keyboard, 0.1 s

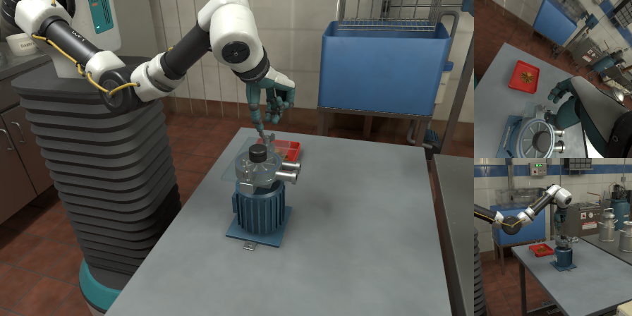R 41 328 659, 0 100 0, 62 0 78, 27, tips 15 26 124, 24 68 125, 6 68 125, -10 40 66, -21 39 60. Base. Camera 552, -3 53 85, 100 6 0

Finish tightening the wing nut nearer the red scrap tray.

> f4
